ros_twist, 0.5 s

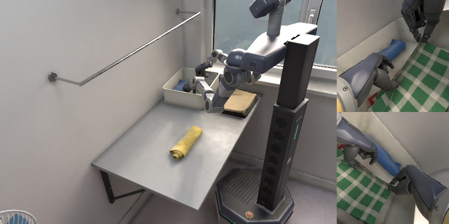R 646 -190 855, 6 -2 -100, 87 49 5, 0, tips 15 39 125, 17 53 126, 6 45 63, -10 43 56, -22 41 51. L 629 -68 796, 15 -28 -95, -98 8 -18, 26, tips 15 -19 124, 15 -75 125, 6 -43 75, -10 -40 66, -21 -39 59. Base. Camera -543 1229 1808, 62 -55 -56, -70 -71 -7

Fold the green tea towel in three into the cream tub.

right_twist: {linear: {x: 0.000, y: 0.000, z: 0.000}, angular: {x: 0.00, y: 0.00, z: 0.00}}
right_gripper: {position: 0.001}
right_thumb: {thumb_x: 0.000, thumb_y: 0.000, thumb_z: 0.000}
right_index: {index_x: 0.000, index_y: 0.000, index_z: 0.000}
right_middle: {middle_x: 0.000, middle_y: 0.000, middle_z: 0.000}
right_ring: {ring_x: 0.000, ring_y: 0.000, ring_z: 0.000}
right_little: {little_x: 0.000, little_y: 0.000, little_z: 0.000}
left_twist: {linear: {x: -0.005, y: 0.015, z: -0.003}, angular: {x: 0.12, y: 0.07, z: 0.13}}
left_gripper: {position: 0.025}
left_thumb: {thumb_x: 0.000, thumb_y: 0.000, thumb_z: 0.000}
left_index: {index_x: 0.000, index_y: 0.000, index_z: 0.000}
left_middle: {middle_x: 0.000, middle_y: 0.000, middle_z: 0.000}
left_ring: {ring_x: 0.000, ring_y: 0.000, ring_z: 0.000}
left_little: {little_x: 0.000, little_y: 0.000, little_z: 0.000}
cmd_vel: {linear: {x: 0.000, y: 0.000}, angular: {z: 0.000}}
